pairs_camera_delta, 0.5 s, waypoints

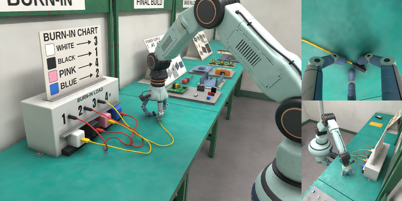R 23 73 1134, -3 92 39, -28 -38 88, 29, tips 0 -22 132, 20 11 133, -20 11 133. Base. Camera 1254, 3 -93 -36

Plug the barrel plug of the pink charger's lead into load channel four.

position x=+0 y=+5 z=+2 rotation rx=+0.1 ry=+0.0 rz=+0.0 grip=-7 thumb thumb_x=+0 thumb_y=+1 thumb_z=+1 index index_x=-4 index_y=-2 index_z=+0 middle middle_x=+4 middle_y=-2 middle_z=+0 | base forward=+0 left=+0 turn_left=+0.0
